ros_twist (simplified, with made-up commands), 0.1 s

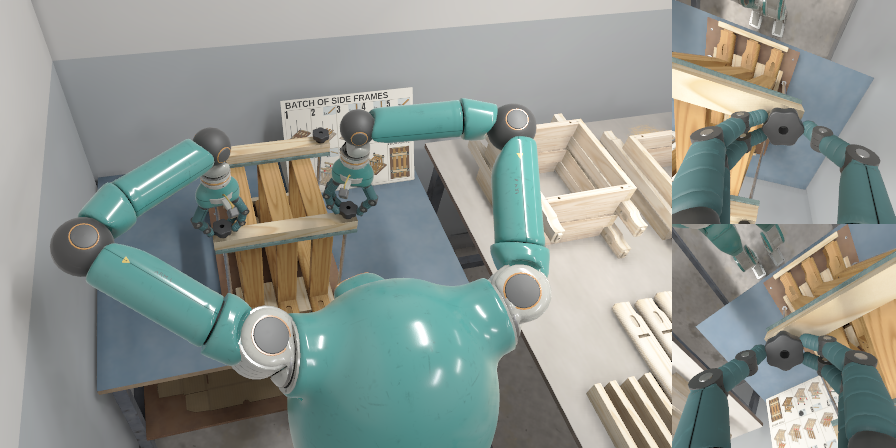R 380 -21 378, -1 0 -100, 47 88 -1, 35, tips 0 -27 145, 12 25 146, -12 26 146. L 380 265 377, 1 0 -100, -27 96 0, 35, tips 0 27 145, 12 -25 146, -12 -25 146. Base. Camera -456 289 1360, 61 -21 -76, -25 -97 7

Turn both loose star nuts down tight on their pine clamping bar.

right_twist: {linear: {x: 0.000, y: -0.003, z: -0.002}, angular: {x: -0.03, y: 0.00, z: -2.20}}
right_gripper: {position: 0.020}
right_thumb: {thumb_x: 0.000, thumb_y: 0.000, thumb_z: 0.000}
right_index: {index_x: 0.000, index_y: 0.000, index_z: 0.000}
right_middle: {middle_x: 0.000, middle_y: 0.000, middle_z: 0.000}
left_twist: {linear: {x: 0.000, y: 0.000, z: 0.000}, angular: {x: -0.02, y: 0.07, z: -2.22}}
left_gripper: {position: 0.021}
left_thumb: {thumb_x: 0.000, thumb_y: 0.000, thumb_z: 0.000}
left_index: {index_x: 0.000, index_y: 0.000, index_z: 0.000}
left_middle: {middle_x: 0.000, middle_y: 0.000, middle_z: 0.000}
cmd_vel: {linear: {x: 0.000, y: 0.000}, angular: {z: 0.00}}
